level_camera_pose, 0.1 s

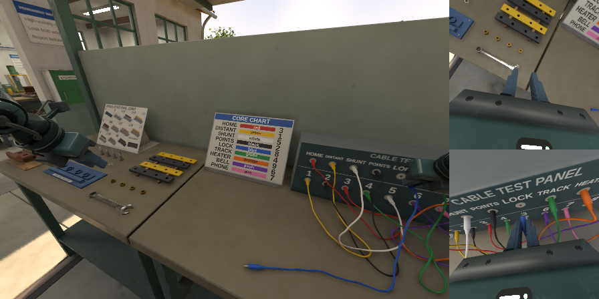R 553 291 376, 27 76 59, 92 -1 -40, 11. L -355 222 375, 8 81 58, 99 -1 -13, 26. Base. Camera 464, 0 43 90, 100 0 0
R638573344527576559592499460011 L411556344508581558599499487026 B500500500

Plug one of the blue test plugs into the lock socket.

R639573346527575560592499460000 L411555344
